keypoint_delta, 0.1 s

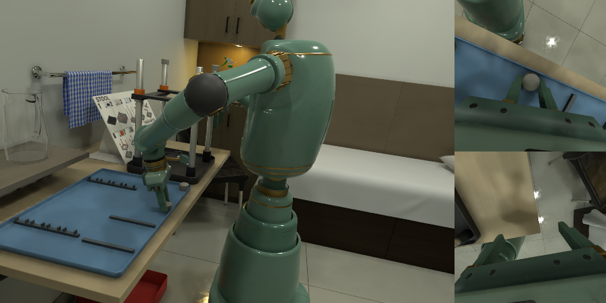R -12 332 1549, 0 100 0, 19 0 98, 110. L -141 450 838, 26 97 -1, 0 -1 -100, 31. Base. Camera 1231, 3 29 96, 99 -11 0

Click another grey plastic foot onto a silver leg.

R500500500 L500497500501501531500500468 B500500500
